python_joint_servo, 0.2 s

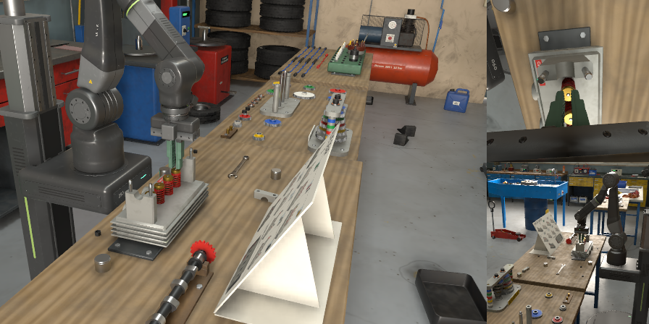R joints 8 17 116 0 47 82, 356 -105 944, 0 0 -100, 100 1 0, 9. Torso joints 445. Base. Camera 797 -1052 1400, -25 88 -40, 96 29 5
arm.servo_j([0.132, 0.302, 2.027, -0.001, 0.812, 1.432])
arm.gripper.move(0.009)
torso.move(0.445)
base.move(0.000, 0.000, 0.000)

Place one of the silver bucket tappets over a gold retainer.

arm.servo_j([0.138, 0.269, 2.006, -0.001, 0.865, 1.421])
arm.gripper.move(0.010)
